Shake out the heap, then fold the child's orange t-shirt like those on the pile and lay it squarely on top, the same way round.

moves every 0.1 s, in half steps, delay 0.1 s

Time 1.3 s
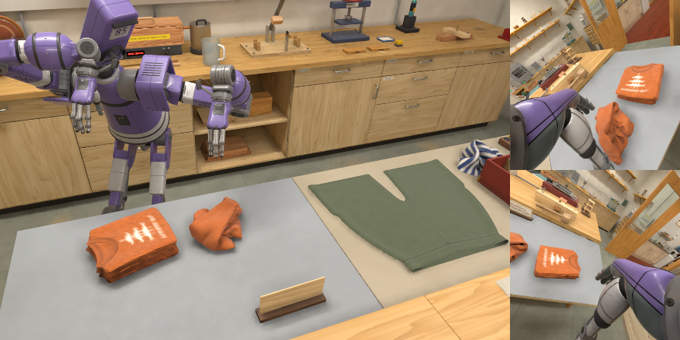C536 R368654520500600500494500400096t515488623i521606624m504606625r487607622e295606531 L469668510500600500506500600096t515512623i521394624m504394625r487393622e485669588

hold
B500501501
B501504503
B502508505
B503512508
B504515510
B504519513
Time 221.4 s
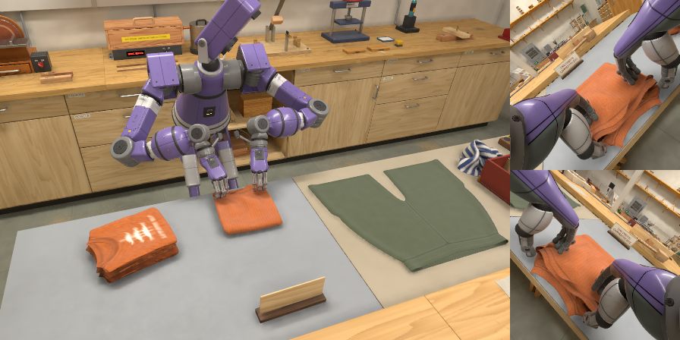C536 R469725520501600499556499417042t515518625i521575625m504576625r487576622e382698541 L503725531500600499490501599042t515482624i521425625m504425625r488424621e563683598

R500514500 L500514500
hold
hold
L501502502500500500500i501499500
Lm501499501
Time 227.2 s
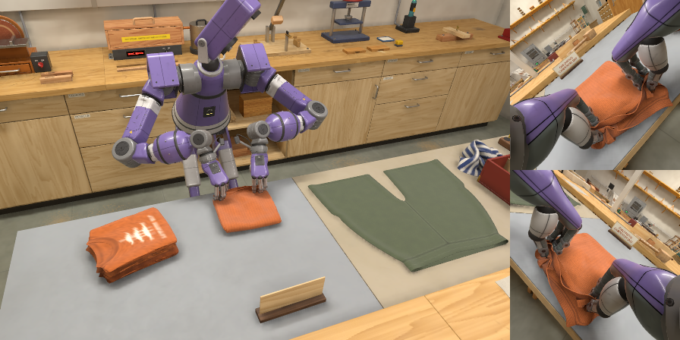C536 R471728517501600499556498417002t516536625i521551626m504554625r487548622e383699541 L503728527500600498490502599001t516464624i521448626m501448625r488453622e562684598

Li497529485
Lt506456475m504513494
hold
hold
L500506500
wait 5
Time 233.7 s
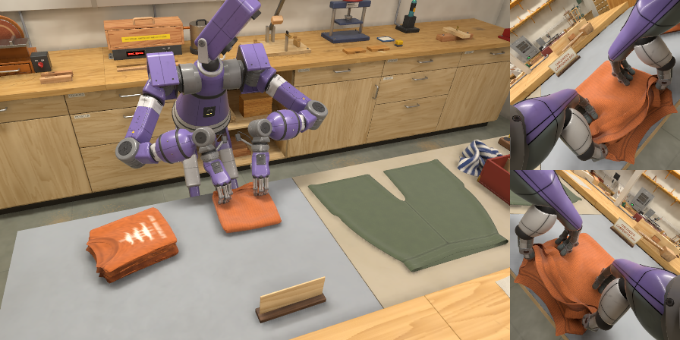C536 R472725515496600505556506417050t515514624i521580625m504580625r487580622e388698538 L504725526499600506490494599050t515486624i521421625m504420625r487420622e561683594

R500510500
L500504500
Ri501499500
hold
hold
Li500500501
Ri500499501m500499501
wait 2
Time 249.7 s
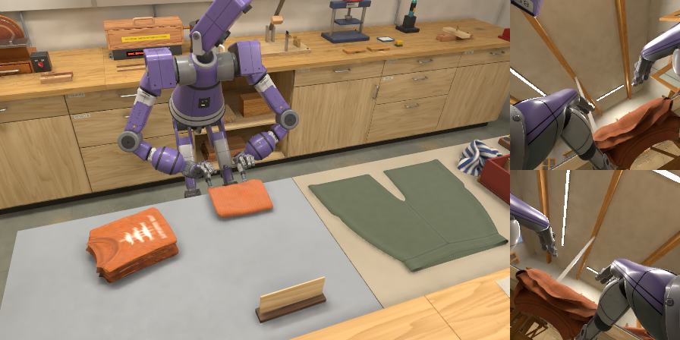C536 R460735547549513414506401489096t515488623i521604625m504607626r487607622e369720596 L493735559518513403498599512096t515513623i521397625m503394625r487393622e537714641

R498506501487502493500 L500508500486500498500
R500504500492500493500 L500506500492498499500
R500502500498500497500
L500500500500500500500
hold
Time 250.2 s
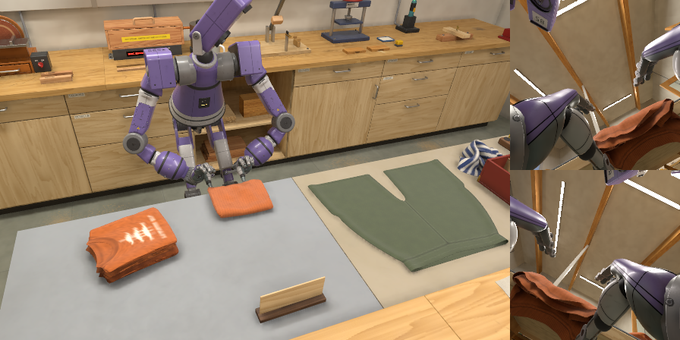C536 R460736547549503413501400497096t515488623i521604625m504607626r487607622e372721596 L493736559519503402499600503096t515513623i521397625m503394625r487393622e535716640

hold
hold
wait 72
R500502497497500500500 L502502496497500500500
R501506494 L504506489
R503508490496500498500 L505508484496500498500
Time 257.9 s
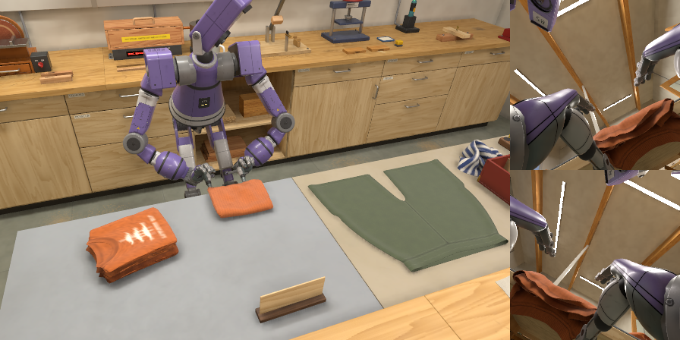C536 R459736546548503413501400498096t515488623i521604625m504607626r487607622e372721596 L493736558519502402499600502096t515513623i521397625m503394625r487393622e534716640

R504508489495500496500 L504508482494500499500
R505508486495500496500 L505510481494500499500
R505508486496500498500 L507510479493500498500
R503508485493500498500 L506508475493500498500
R507506482493500498500 L508506474494500499500
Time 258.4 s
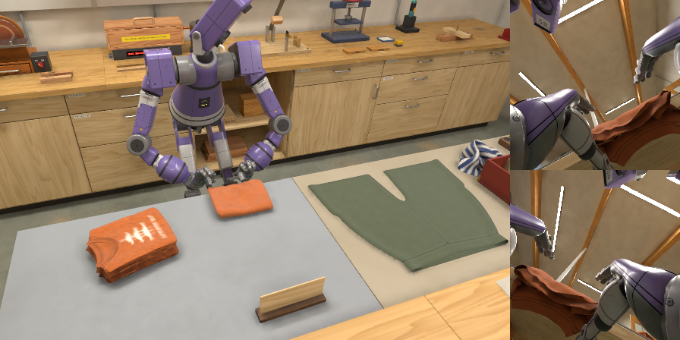C536 R460738543548498413499400502096t515488623i521604625m504607626r487607622e376722595 L495738553519497402501600497096t515513623i521397625m503394625r487393622e531717636

R507504479496500498500 L509504473
R507502479 L509502473497500500500
R508500478499500498500 L508502471
R509500475 L508502471499500498500
R509502475499502498500 L508502471497500500500
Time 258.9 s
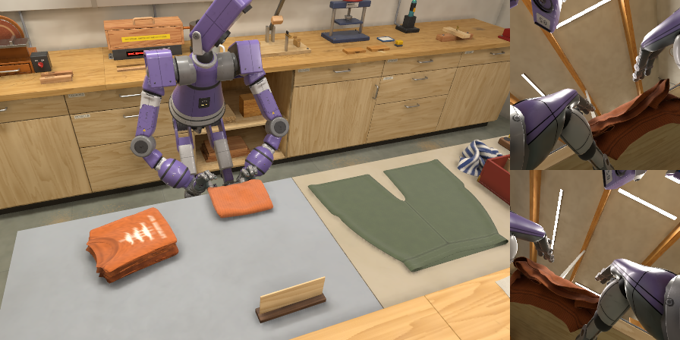C536 R462739538549493413497400506096t515488623i521604625m504607626r487607622e381723592 L497739546518493402501600494096t515513623i521397625m503394625r487393622e527718631

R510502477 L509502473
R508500478497500500500 L508500474
R508500478 L506500475
R508500481 L504500479499500498500
R506500485 L505500484
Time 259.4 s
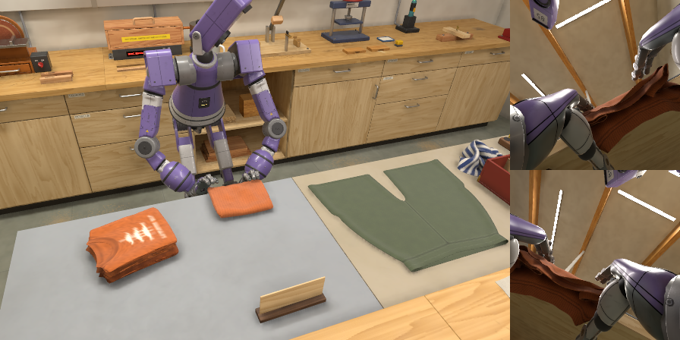C536 R465739531548492413497400508096t515488623i521604625m504607626r487607622e387723589 L499739538518492402502600492096t515513623i521397625m503394625r487393622e523718626

R504500492500500500500 L503500490
hold
R500500500
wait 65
R500500503t500510502i500495501m500495500r500495500 L501500504501498502500t500490501i500504500m501505500r500505500
R498500504502500499500t500516502i500489501m500489500r500489500 L499500508t500484501i500509500m501511500r500510500
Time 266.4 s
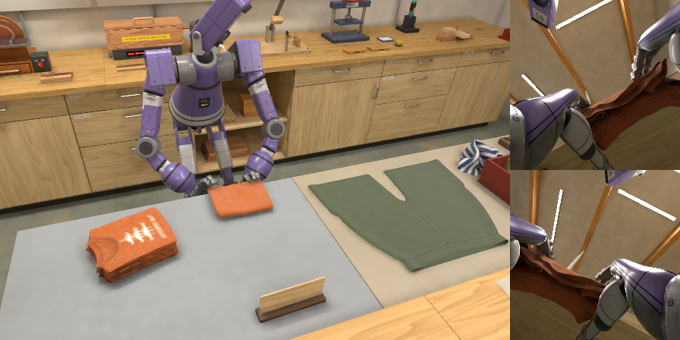C536 R465739530548492413497400508096t515488623i521604625m504606626r487606622e387723589 L499739537519491402502600492096t515512623i521397625m504394625r487394622e523718625

R498498504t500516501i500490500m500489500r500488500 L497500510t500485501i500509500m500512500r500511500
R500496503503500500500t500511500i500493499m500489500r500488500 L496498508503500500500t500487500i500506499m500512500r500511500
R501496504t500510500i500493499m500488500r500488500 L498498507t500486500i500508499m500512500r500511500
R500496503501500502500t500513500i500489500m500488500r500488500 L498496507503500500500t500487500i500510500m500512500r500511500
R500494503504500502500t500513500i500489500m500488500r500488500 L496496508503500500500t500487500i500511500m500512500r500511500
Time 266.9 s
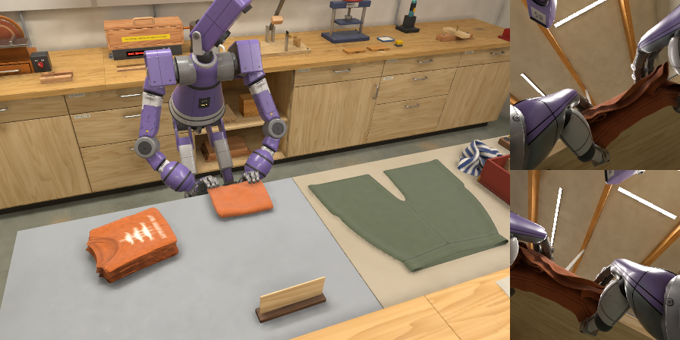C536 R465738531548493413497400506064t515509625i521588626m504588626r487587622e386722589 L499739539519494402501600494061t515488624i520412626m504413625r487411622e525718627

R499492506504500502500t500510500i500489500m500488500r500488500 L496496508504500502500t500496500i501511500m500512500r500511500
R498492507t500498500i500499500m500499500r500495500 L497494510t500498500i500511500m500511500r500511500
R498492504502500503500t501515497i500490499m500495499r500496500 L496494511503500500500t500499500i500505500m500506500r500505499e514492505
R499494506504500502500t503533489i500480496m500490497r500496500 L496496511504500499500t500498500i500506499m500506499r500505499
R499492506504500502500t505543482i499474493m500485496 L496496511506500501500t500501500i500503499m500502499r500505499
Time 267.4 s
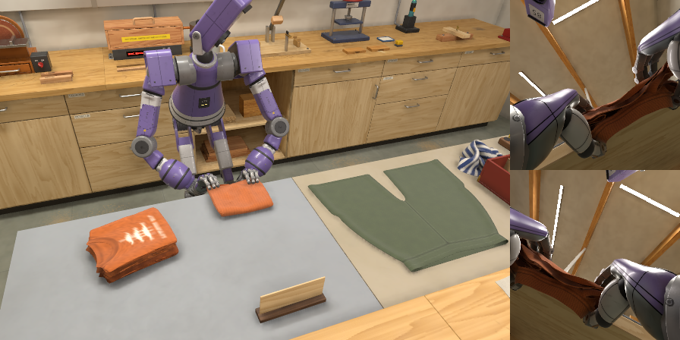C536 R465736532548497412498400503042t515520624i521577626m504578625r487575622e382722590 L498737541520496402500600496043t515481624i521423626m504423626r487424622e527717629

R498492507504500502500t503529487i499481494m500487497r500494500 L497494510t501485497i500511498m500507498r500507500
R496492505504500502500t501509497i500488497m500493499r500493500 L499492508504500502500t503470491i499519496m500511497
R498494504504500502500t500501501i500491498m500496500r500493500 L498490507t503465487i499521494m500512496r500504500
R500490503t499495503i500494499m500498501r500494500 L498490507504502502500t502481493i500514496m500509498r500505500
R500490503502500503500t498493504i500496500r500496500 L499492506506502501500t500499501i500509498m500505500r500506500
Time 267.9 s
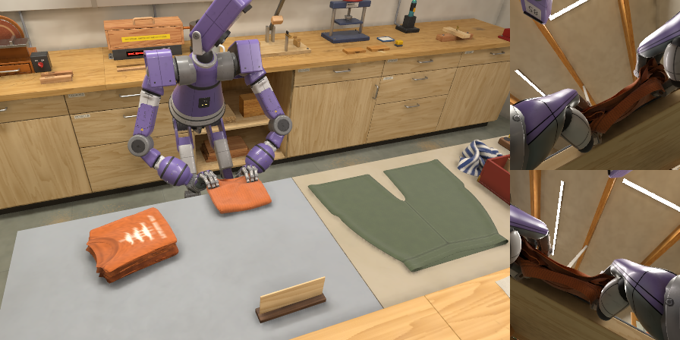C536 R464734534548501412500400499004t517545618i521564624m504565623r487565622e378721591 L497735544520500402499600500005t517455617i520436624m504434623r487432621e532715632

R500490503504500502500t499493503i500498500r500497500 L501490504t499506504i500506500m500503501r500506500
R500490503504500502500t499495503i500500501m500500501r500498500 L500488503503500500500t499507504i500505500r500505500
R500492503504500502500t499496502r500498500 L500490503503500500500t499506503i500503500m500502501r500504500
R500492503t500497501 L500490503504500502500t499504501r500504500
R500492503501500502500m500499500r500498500 L500490503504500502500t499503501
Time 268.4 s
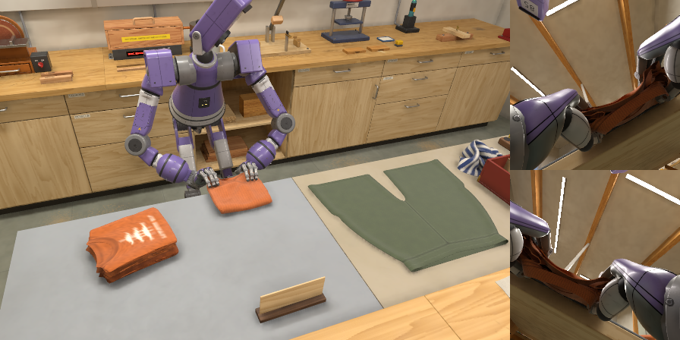C536 R464732535548504412502400496012t515536623i521563625m504564625r487561622e376720591 L497733545519504402499600504009t516463622i521440624m504437624r487439622e534714633

R498494501504500502500r500498500 L501490502503500500500t499503501i500500501m500501500r500503500
R498494501t500499500 L501492502503500500500
R500492500501500502500 L500490500503500500500
R500490500501500502500i500501500 L500490500503500500500r500501500
R500492500t500499500 L501490502t500501500
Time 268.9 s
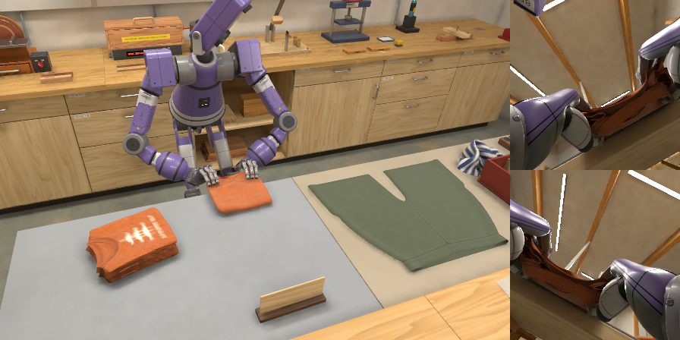C536 R464730535548507413503400494014t516534623i520563625m504563625r487559622e373719591 L497730545519508402498600507013t515467624i521440625m504439625r487443622e537712634

R500492500503500500500 L501492502r500501500
L500494500502500499500
hold
hold
hold
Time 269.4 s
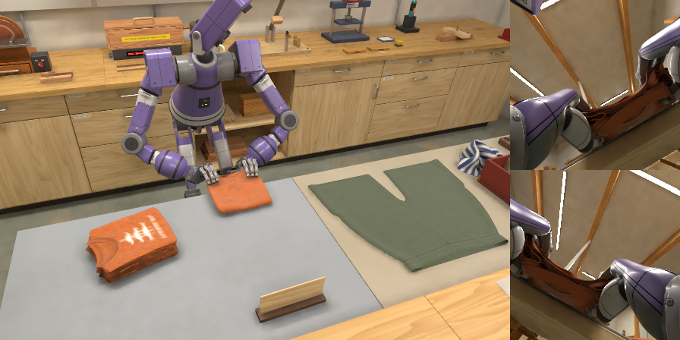C536 R464729535548509413504400492015t515533623i521563625m504563625r487559622e373719591 L497728546519509402499600509014t515468624i521440625m504439625r487444622e538712635

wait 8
Rt500509498i500495499m500498499 Lt501491498i500505499m500503500
Rt502523492i500487496m500493498 Lt502476492i500513495m500507498
Rt504535483i499479492m500489496 Lt504464483i499520491m501511496
Rt505533481i499480491m500490496 Lt505464480i499521490m501512495r500501500
R502500499t505533480i500479491m501490496r500499500 Li499522490r500502500
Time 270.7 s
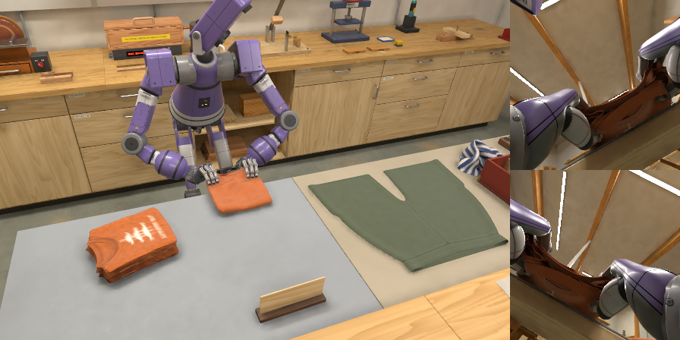C536 R464729535548509413504400492003t515541622i519559624m504559624r487559622e373719591 L497729546519509402499600509003t515461623i519443624m504442624r487444622e538712635

Rt506533480m501490496r500498500 Lt506465479m500512495
R500500497t505534480i499478491m501489496 Lt505464479i499524489r500503500
R500500497t504534480i492481492m500488495r500497500 L500500497m500513495
R500500497m500487495 Lt504463478m501513494r500503500
R500500497t506535479i495479490r500497500 Lt505462478i498525488m501513494
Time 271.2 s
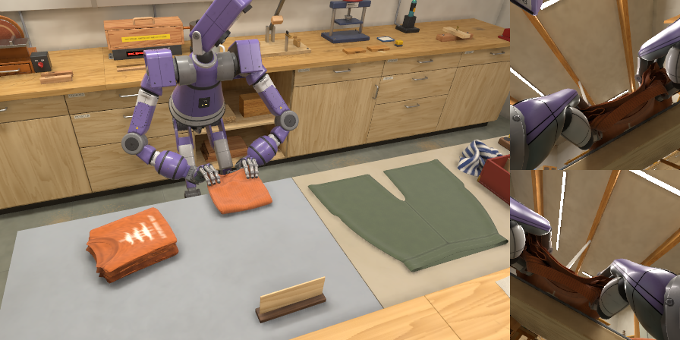C536 R464728535548508413504400492001t515542622i526557624m504560625r487556622e373719591 L497729545519509402499600509002t516461623i521443625m504444625r487447622e538712635

Rm501486494
Ri494479490 Lr501502499
R502500499i500477489
Lm501513494
Li498526488
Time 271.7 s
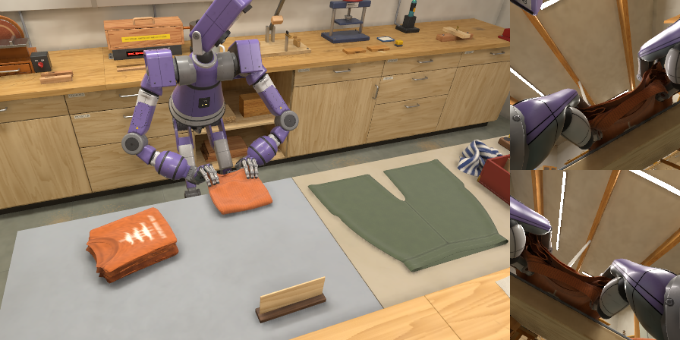C536 R465728534548508413504400492001t513542622i520558625m505559625r487554622e373719591 L497729545519509402499600509002t516461623i521443625m504444625r488448622e538712635

hold
Lt505461477
Lm499514493r500502500
hold
Lt505460477i497526487
hold
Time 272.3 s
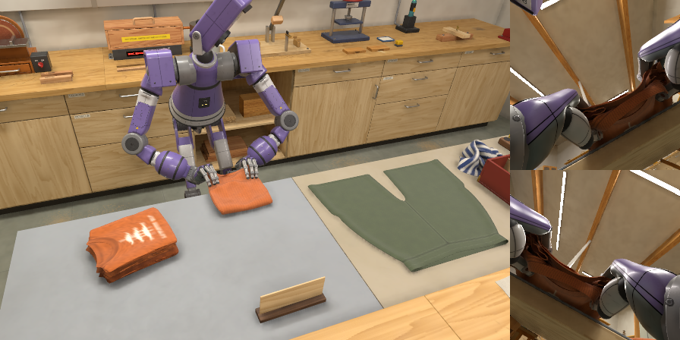C536 R465728534548509413504400492002t513542622i519558625m505559625r487554622e373719591 L497729545519509402499600509002t516462623i522444626m503445625r488449622e538712635

hold
Lr500502499
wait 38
R500494497504500502500 L500492497504500502500
R501486494507500502500 L502486496507500502500
R501480494508500504500 L504480495508500504500
R502478493508500504500 L504480495508500504500t505459476
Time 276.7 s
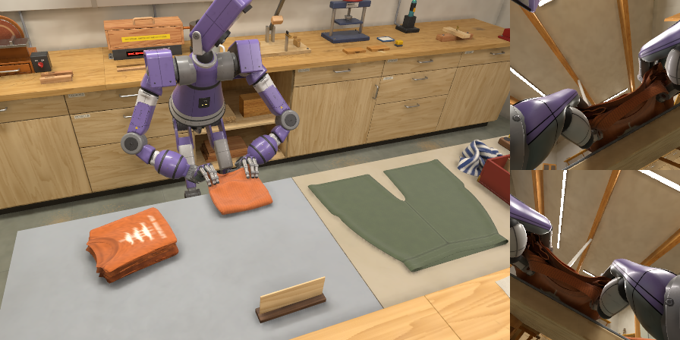C536 R465727534548511413504401490002t513542622i519558625m505559625r487554622e372719590 L497727545519511402497599511002t516461623i522444626m503445625r487450622e539711635

R501478492511500504500 L502478493511500504500
R503476490511500504500 L502476493511500504500
R504476492511500504500e487488490 L504474492511500504500m502514493
R504474492511500504500 L502474493511500504500
R503472490514500505500 L504474492512500506500i497527486
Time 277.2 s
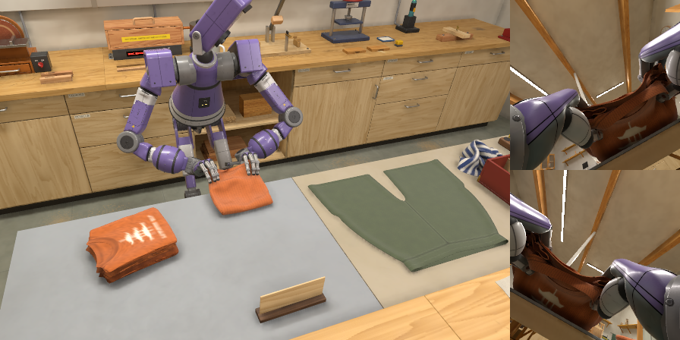C536 R465722532547521414508402481002t513542622i519558625m505559625r487554622e369716589 L498722543519521404494598520002t516461624i522444626m503445625r487450622e543708636

R501474492514500505500 L504474492514500505500
R503472490512500506500 L504472492514500505500e518480497
R504470489515500506500 L503470490514500505500e518480494
R504470489515500506500 L504472489515500506500
R504470489518500507500 L504470489518502507500
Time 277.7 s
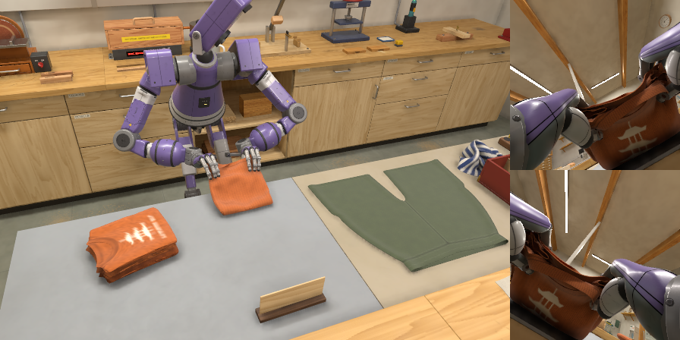C536 R466714529546536419513407467002t513542622i519558625m505559625r487554622e366714587 L498714540517535408489594533002t516461624i522444626m503445625r487450622e548703636

R504468489518502507500 L506470488518502507500
R506470488521502507500 L506470488518502507500
R506470485521502507500 L506470485521502507500
R506470485521502507500 L506470485521502507500
R506468485521502507500 L506470485521504507500
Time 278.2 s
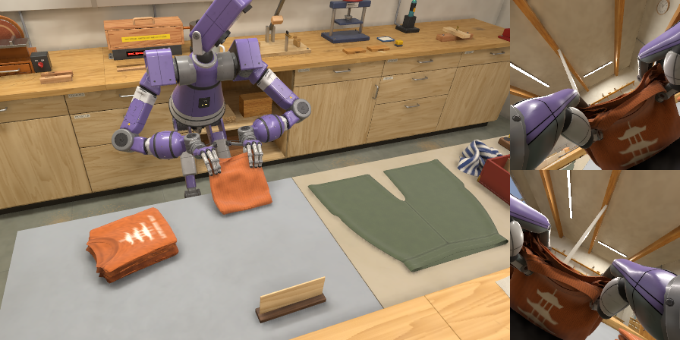C536 R468707526542552426518415451002t513542622i519558625m505559625r487554622e368711581 L500707537513552415484585550002t516462624i522444626m503445625r487450622e552697633

R506470485523502507500 L506470485521504507500e517464479
R506470485523504507500 L508470484521502507500
R506470485523504507500e524476459 L507472482522502508500
R505470486522502508500 L505472484522502508500
R504470489522502508500 L506470485522502508500
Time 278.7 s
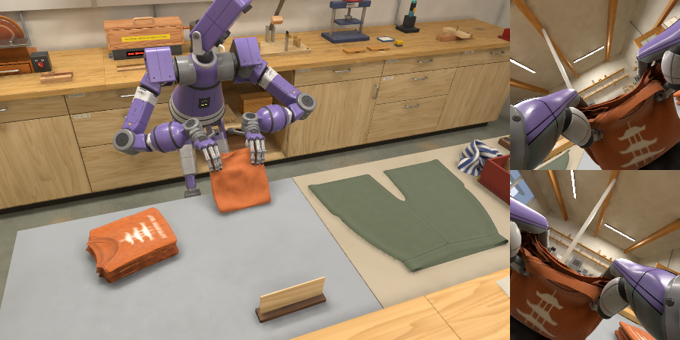C536 R469699522536569437522428434002t513542622i519558624m505559625r487554622e374706571 L501700533507567427480573565002t516462624i522444626m503445625r487450622e555688628

R504472489523502507500 L506474485523504507500
R505470491523504507500 L506472485522504506500
R502472493523504507500 L506472488521502507500
R502472496522506506500 L504472489522502508500
R500474497522510503500 L503474490522508506500
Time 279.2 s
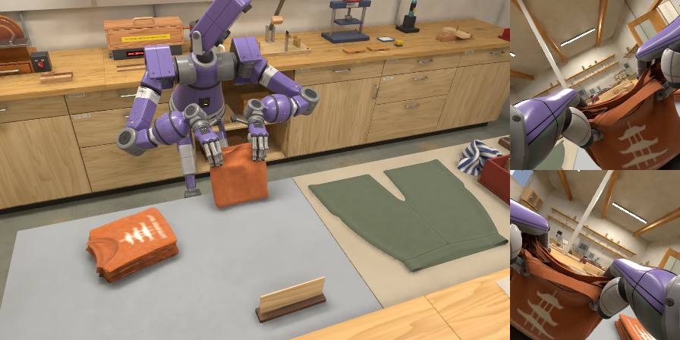C536 R469692520530583452524445420002t513542622i519558624m505559624r487554622e383700563 L503693530501581441478557579002t516462624i522444626m503445625r487450622e557678622

R502474499522512503500 L503474490522512503500
R503474500522514503500 L505474491524514502500
R501474502521514501500 L504474492524514502500e506452485
R501476504521514501500e543476480 L501474492523514500500
R499476506521514501500e541474481 L499476493523514500500
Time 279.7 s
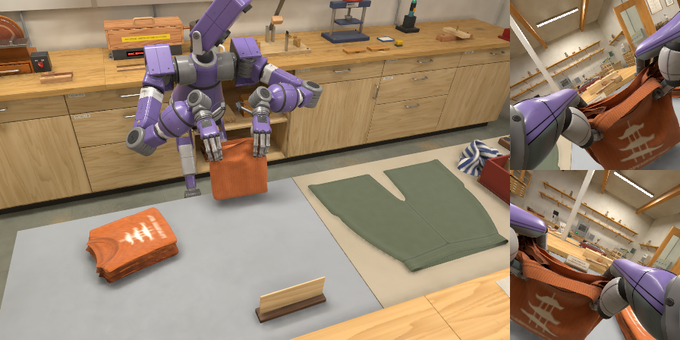C536 R470686521524591467515463408002t513542622i519558624m505559624r487554622e395695557 L503686528494592460486539591002t516462624i522444626m503445625r487451622e558667618

R499476506521514501500 L499476493521516501500
R501478507521514501500e534468482 L501478492521516501500
R503478510520512500500e494420459 L501476492521514501500
R499480508518512501500e471394452 L498478491521512501500
R493482508520514503500e473400462 L497480492521512501500
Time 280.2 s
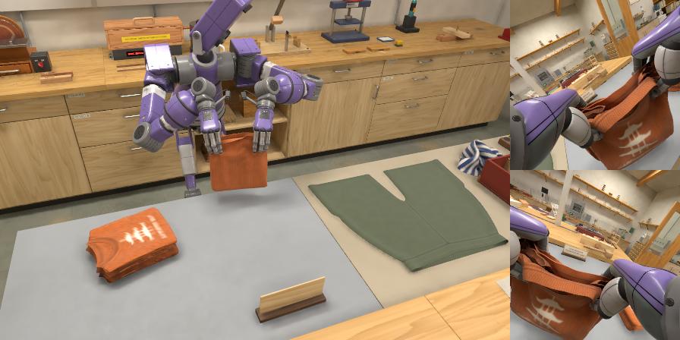C536 R470680524521596482503481402002t513542622i519558624m505559624r487554622e397680549 L503681527489597480499520598002t517462624i522444626m503445625r487451622e557659613

R497482510521514501500e486414475 L498480494518514501500
R499482511520512500500e491430485 L501482494518512501500
R496482511517512499500e494438489 L498482494518512501500
R496484511517510499500e497446492 L498484494517512499500
R499484511517510502500e498450494 L498484494516510501500
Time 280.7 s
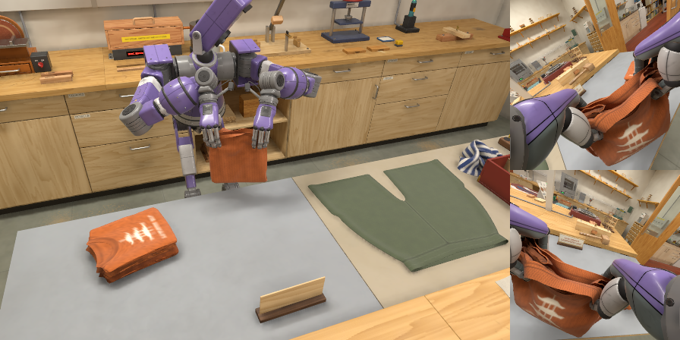C536 R469676527519598496491498400002t513542622i519558624m505559624r487554622e395661544 L502676526487599499511502599002t517462624i522444626m503446625r487451622e552654606

R500486513516510501500e500454497 L498486494516510501500
R497488512516510501500t508536479e499464498 L499486496516510501500
R496488511513508500500e499470498 L498488497513508500500
R496488511513508500500e500472500 L498488497513508500500
R499490511513508500500i501477489e503476500 L498488497512508499500
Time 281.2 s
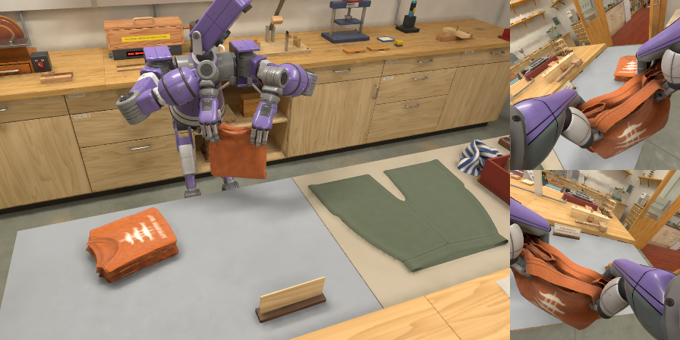C536 R468672531519598508483511402002t513542622i519558624m505559625r487554622e395652544 L502672525488598514520489597002t517462624i522444626m503446625r487451621e548650601

R497490510510506500500t508536478e503482500 L498490497510506500500
R498496507e500492500
Re498490501
hold
hold
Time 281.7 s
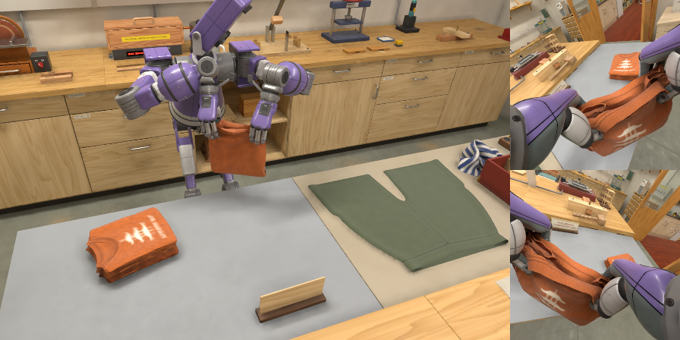C536 R468670533519597513479517404002t513542622i520558625m505559625r487554622e395649544 L501670525488597520523483596002t517462624i522444626m503446625r488451621e545648599

hold
hold
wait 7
R500498500501500502500 L500498500
R502494499 L500496500501500502500
R502488499501500504500r500499499 L500492500501500504500
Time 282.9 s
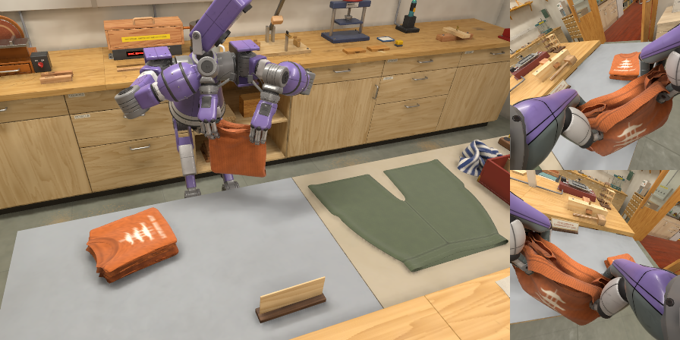C536 R468670533519597513479517404002t513542622i520558625m505559625r487554622e395648544 L501671525488597520523483596002t517462624i522444626m503446625r488451621e546648599

R502482499502500506500e507470502 L500490500502500506500
R502480499503500508500e507466502 L501488502503500508500
R502478499503498508500e510464503 L500486500502500509500
R502480499503498508500e506468505 L500488500501500507500
R502478499501500504500e506468505 L500486500502500506500
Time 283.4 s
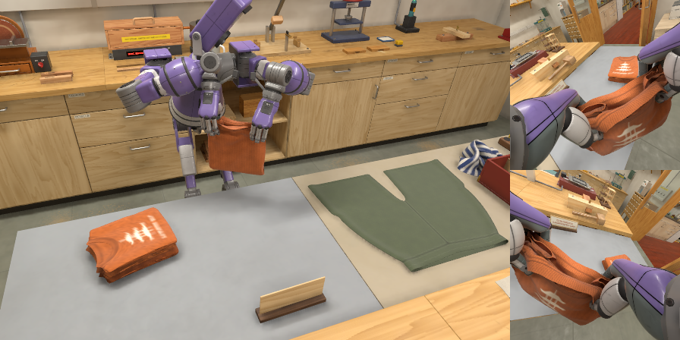C536 R468665532512598515479518404002t513542622i520558625m505559625r487554622e397640545 L501667525482596522524483596002t517462624i522444626m503446625r488451621e545647599

R500486500501500504500e508480504 L500494500504498505500
Re502484503
hold
R499498498500500500500
hold
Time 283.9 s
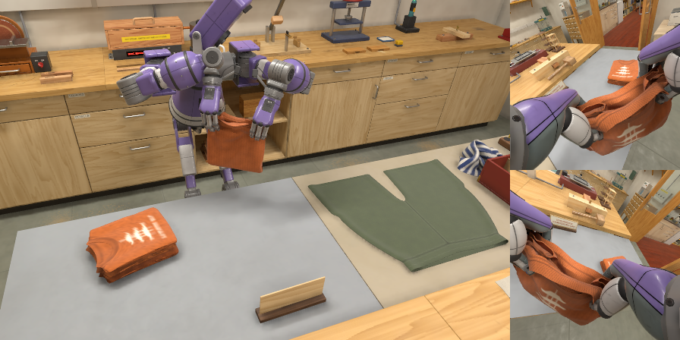C536 R468663532510598516479518404002t513542622i520558625m505559625r487554622e398636546 L501666525480595523524482596002t517462624i522444626m503446625r488451621e545647598

hold
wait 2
B501500499
B507500492
B517501478
B529502462
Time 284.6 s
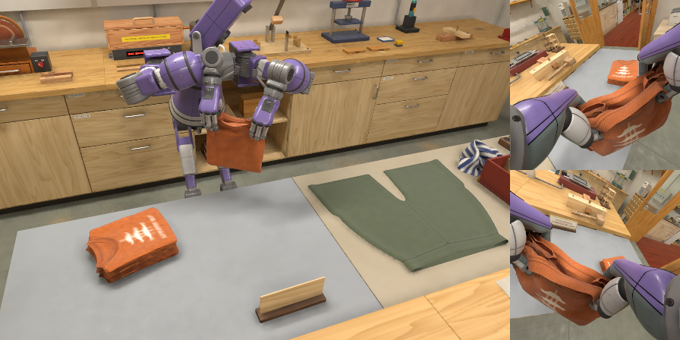C536 R467663531510598516478518404002t513542622i520558624m505559625r487554622e397637545 L500666524480595523524483595002t517462624i522444626m503446625r488451621e545647597

B540502448
B548501438
B553501432
B556501428
B555501429
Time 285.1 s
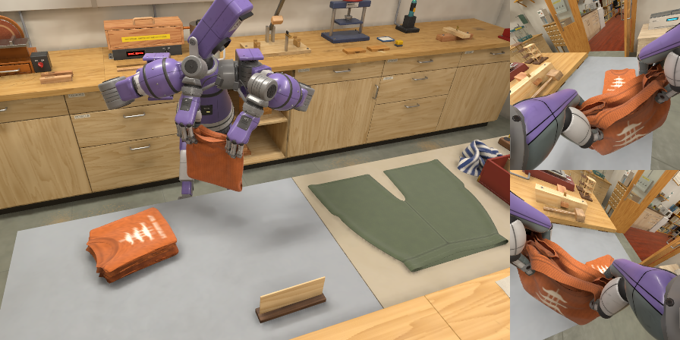C536 R446663504513598513457518411002t513542622i520558625m505559625r487554622e379637532 L477666490485595527545482588002t517462624i522444626m503446625r488451621e535647546

B551500433
Lr500501500 B545500441
L498498504 B535501453
L502496506498500501500 B525501466
L504498505 B514501482
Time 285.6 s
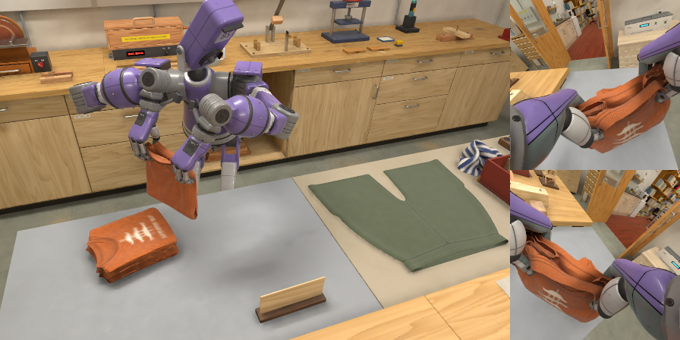C536 R420663483516598510439518423002t512542622i520558624m505559625r487554622e362637526 L447666462492595530563482576002t517462624i521444626m503446625r487451622e518647508

hold
hold
hold
hold
hold
